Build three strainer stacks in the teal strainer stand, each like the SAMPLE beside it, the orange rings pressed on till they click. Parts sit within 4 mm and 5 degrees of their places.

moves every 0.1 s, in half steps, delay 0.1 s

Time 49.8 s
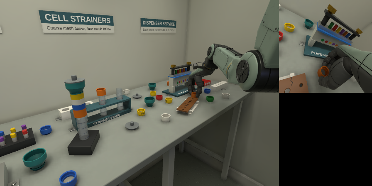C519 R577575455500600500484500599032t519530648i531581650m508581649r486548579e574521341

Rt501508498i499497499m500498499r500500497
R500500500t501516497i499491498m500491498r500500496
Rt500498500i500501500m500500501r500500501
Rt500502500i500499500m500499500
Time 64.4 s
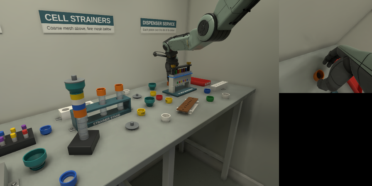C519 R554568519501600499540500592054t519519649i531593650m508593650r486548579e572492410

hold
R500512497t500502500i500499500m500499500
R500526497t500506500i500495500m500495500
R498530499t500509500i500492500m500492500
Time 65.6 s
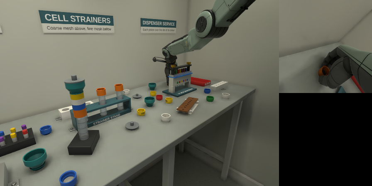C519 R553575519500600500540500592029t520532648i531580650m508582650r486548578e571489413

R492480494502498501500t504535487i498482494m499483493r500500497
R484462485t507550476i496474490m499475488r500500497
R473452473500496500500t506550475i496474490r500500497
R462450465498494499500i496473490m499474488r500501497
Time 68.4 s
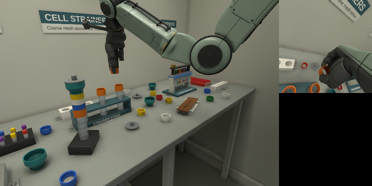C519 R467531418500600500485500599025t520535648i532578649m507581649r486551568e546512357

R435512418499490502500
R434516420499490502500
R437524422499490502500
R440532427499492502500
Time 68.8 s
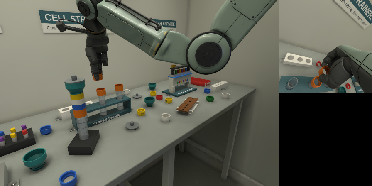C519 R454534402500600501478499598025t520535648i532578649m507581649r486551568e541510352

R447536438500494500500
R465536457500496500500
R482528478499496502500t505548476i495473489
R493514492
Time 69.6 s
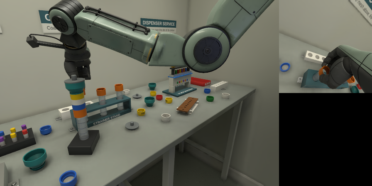C519 R442544387500600500472500596025t520535648i530579649m507581649r486551568e537508346

R501514496
R501516496
R501516498
R500518500
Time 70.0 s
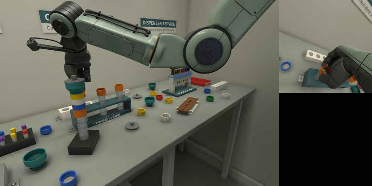C519 R442546386500600500472500596025t520535648i530579649m507581649r486551568e537508346

R500520500
R500522500
R503530500
R503534500
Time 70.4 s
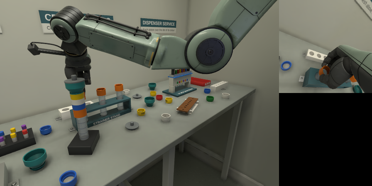C519 R442548386499600501472499596025t519535648i530578649m507581649r486551568e538508346

R500538500t507549475i497474490m500474489
R501538498
hold
R501518498
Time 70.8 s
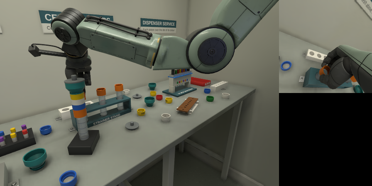C519 R442549386499600501473499596025t519535648i532577649m507581649r486551568e538508346

R501502498
R500502500
hold
hold
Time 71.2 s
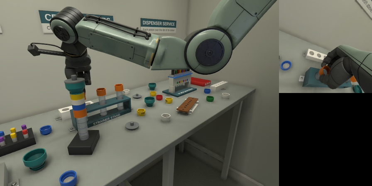C519 R442549386500600500473500596025t519535648i532577649m507581649r486551568e538509346

R500502500t503527491i497487496m500486495
Rt500499500i500499500m500499500
R500500500i500501500m500501500
hold
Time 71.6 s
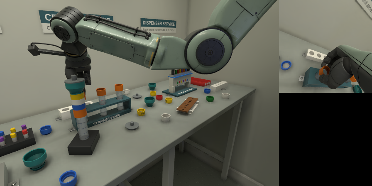C519 R442549386500600500472500596026t519534648i532578649m507582649r486551568e538509346

R501498498t500501500i500501500m500501500
Rt500500499m500501500
R500494500t500496500i500504500m500504500r500500501
R500488500t500490500i499510500m501509500r500498505
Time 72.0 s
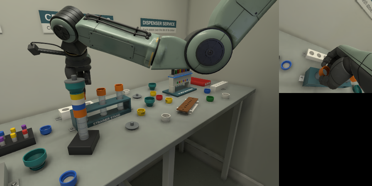C519 R442548386500600500472500596031t519531648i532580649m507584650r486551568e538509346

R500476500t501487500i498514500m501513500r500499506
R497468500t501490500m501509500r500499506
R478460498500492500500t500495500i499505500m500504500r500499506
R458458492500484500500m500499500r500499506
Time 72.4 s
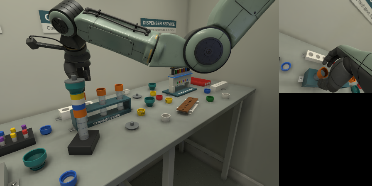C519 R442544386500600500472500596055t520520648i531592650m508596650r486550573e537508346

R442478483500476500500m500498500r500499504
R435504476500468500500m500497500
R440520476500466500500r500500501
R451528479499466502500
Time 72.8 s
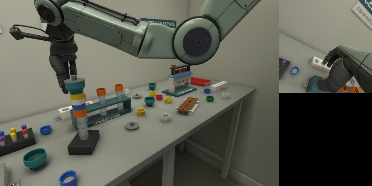C519 R428539382501600500452500588056t519518648i530593650m508594650r486549579e529501346

R461532482499468502500t500501500
R466536486500468503500
R469536488500466503500
R473538489499466502500
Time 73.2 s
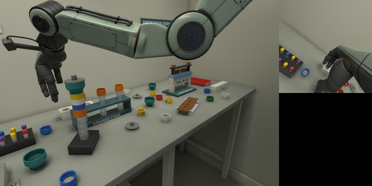C519 R419547378501600500432500573055t519519648i530593650m508593650r486549580e527500347

R476538491499466502500
R479540494500466503500
R482542494500468503500
R484546495499468502500
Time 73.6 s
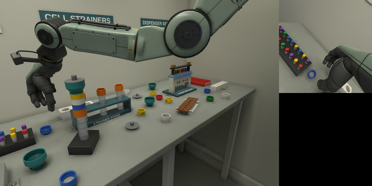C519 R414554376501600501417500555055t519519648i530593650m508593650r486549580e527499349

R485550496499468502500
R490552497499470502500
R494544498499476502500
R498534499499484502500
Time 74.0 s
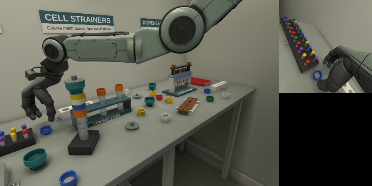C519 R411566375501600500405500532055t519519648i530593650m508593650r486549580e524496353

R500518500
R502506501
hold
R502500501500500500500
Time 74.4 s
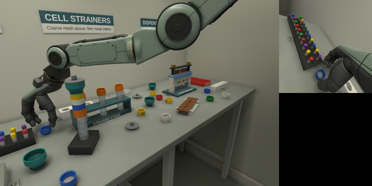C519 R411569375500600500404500527055t519519648i530593650m508593650r486549580e523495353

R500502500t500501500i500499500m500499500
R502512501t500505500i500495500m500495500
R503524500t500508500i500492500m500492500
R503528500t500511500i500490500m500490500
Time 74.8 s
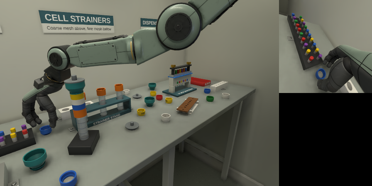C519 R411570375500600500404500527052t519520648i530592650m508591650r486549580e523495353

R503524500t500510500i500489500m500489500
R502514501t500508500i500496500m500495500
R500504500t500502500i500496500m500496500
Ri500501500m500500499
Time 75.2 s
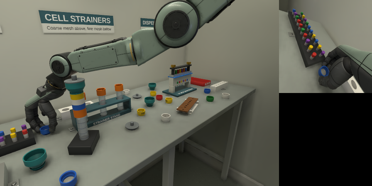C519 R411575375500600500404500527031t519530648i531581650m508580650r486549580e522494354

Rt501506498i500497499m500496498r500500497
Rt501513497i499495499m500494498
Ri499494498r500500496
R500496500t501513497i499493498m500493498r500500497
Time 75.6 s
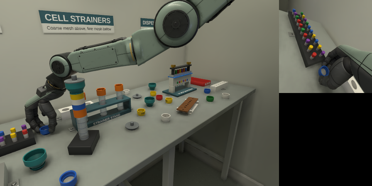C519 R411575375500600500404500527029t520532648i531581649m508580649r486549577e522494354

R502480501i499492498m500493498r500500497
R502462501i499493499r500500497
R506440502500502500500r500501497
R510422503
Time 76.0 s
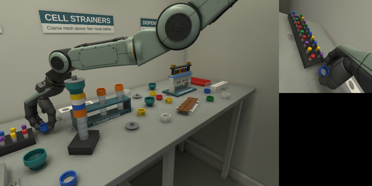C519 R411571375500600500404500527029t520532648i531580649m508579649r486549574e524496353

R521418506500502500500r500501497
R530420511500504500500
R543424516r500501497
R555428521500502497500
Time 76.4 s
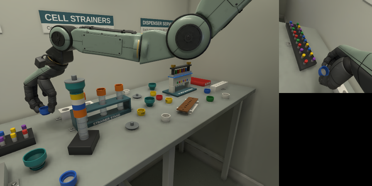C519 R417551377499600500404499530029t520532648i530580650m508579649r486550570e532503353

R565436524500502497500
R572444529r500501498
R575462531
R576480532
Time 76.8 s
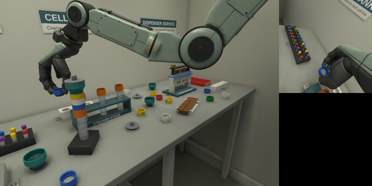C519 R429539382499600500405499531029t520532648i530580650m508579649r486551568e539508354

R561502526
R538520517
R515520510
hold
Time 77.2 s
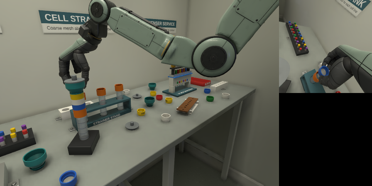C519 R442538387499600500405499531029t520532648i530580650m508579649r486552567e548513355

hold
hold
R501506498500502500500
R500514497
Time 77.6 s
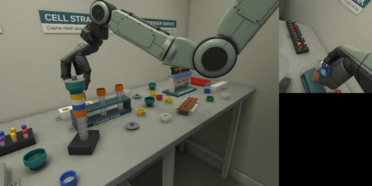C519 R443539388500600500405500531029t520532648i530580650m508579649r486552567e548513355

R498516499
R499514502
R500512500
R501512498
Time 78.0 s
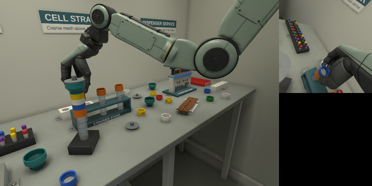C519 R442542388500600500405500531029t520532648i530580650m508579649r486552567e549514355

hold
hold
Rt500510498i500495499m500495499
R500500503t500503500i500498500m500498500
Rt500499500i500501500m500501500
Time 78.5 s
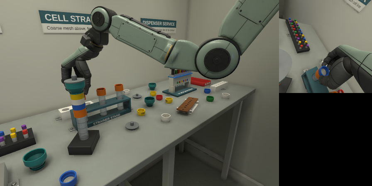C519 R442544387500600500405500531029t520531648i531580650m508579650r486552567e549514354

R500498500
R500494500i500501500
R500488500t500499500i500501500m500501500
R500478500t500497500i500503500m500503500
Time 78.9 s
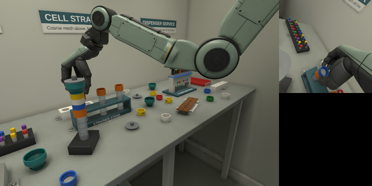C519 R443543388500600500405500531032t520530648i531581650m508580650r486552567e549514355

R497468498t500493500i500508500m500509500r500499504
R478464483t500490500i500510500m500512500r500497507
R459466465500498500500i500508500r500497509
R448480444t500496500r500498508
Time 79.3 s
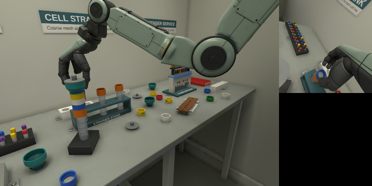C519 R441537386500600500405500531045t519524648i531588650m508588650r486550570e546512355

R443496427500498500500m500501500
R449504416500498500500r500500503
R461508411500498500500r500500502
R476514407499496502500
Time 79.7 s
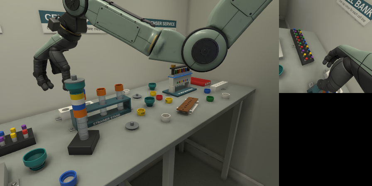C519 R429535371500600500405500530054t519520648i531592650m508593650r486548578e538508350

R492518404499496502500
R509522405500494500500
R522526411500494500500
R536532416499494502500
